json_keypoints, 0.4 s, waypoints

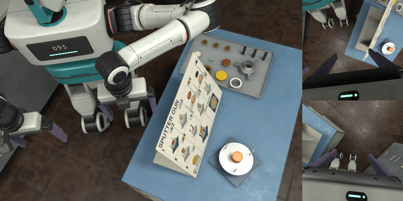R 433 -79 358, 0 0 -100, 0 -100 0, 128. L 383 219 375, 0 0 -100, -1 100 0, 128. Base. Camera 726 337 1127, -44 -6 -89, 9 99 -12
{"right": {"points": [433.2, -79.5, 477.6, 433.2, -5.4, 357.6, 433.1, -153.4, 357.5]}, "left": {"points": [383.0, 219.3, 494.9, 382.6, 293.3, 374.9, 383.5, 145.3, 374.9]}, "base": [0.0, 0.0, 0.000]}

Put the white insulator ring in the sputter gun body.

{"right": {"points": [433.1, -79.3, 477.6, 433.1, -5.3, 357.6, 433.1, -153.3, 357.6]}, "left": {"points": [372.6, 344.0, 477.0, 348.4, 378.0, 355.0, 391.2, 294.3, 359.5]}}
